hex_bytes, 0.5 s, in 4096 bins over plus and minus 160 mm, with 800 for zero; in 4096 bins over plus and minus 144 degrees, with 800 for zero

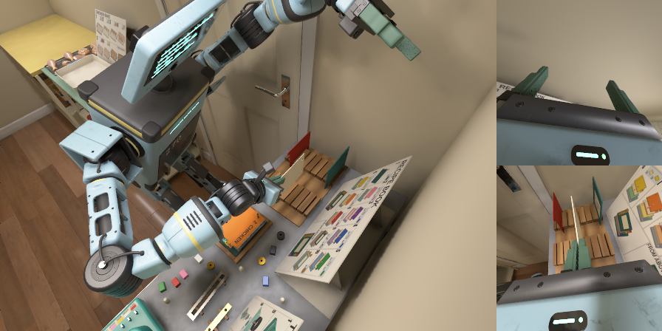R 23 644 464, 57 55 62, 74 0 -68, 1. L 231 224 417, 45 34 -83, -63 -54 -56, 110. Base. Camera 811, -9 77 63, 99 12 0

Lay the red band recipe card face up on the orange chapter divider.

9367E04E78577EB8ADFFF800800800800800800000800800800
